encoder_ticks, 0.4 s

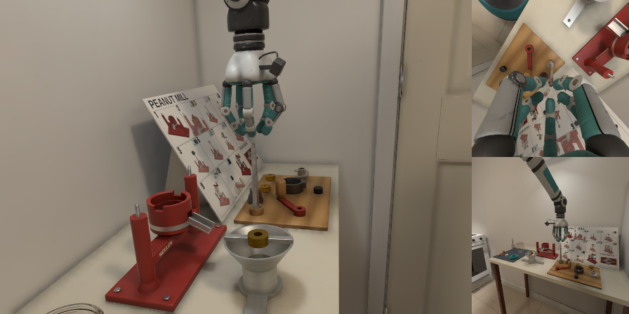R joints 39 45 85 0 49 -5, 536 -385 196, 0 0 -100, 83 -55 0, 30, tips 0 -27 146, 20 -7 146, 12 17 146, -12 17 146, -20 -6 146. Torso joints 791. Base. Camera 624 274 320, -7 -96 -27, -99 9 -6
2492,2559,3021,2049,2610,1986,30,0,-27,146,20,-7,146,12,17,146,-12,17,146,-20,-6,146,791,0,0,2048

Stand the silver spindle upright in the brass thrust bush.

2491,2609,3014,2049,2567,1986,23,0,-20,144,14,-5,142,9,12,143,-9,12,143,-14,-5,142,791,0,0,2048
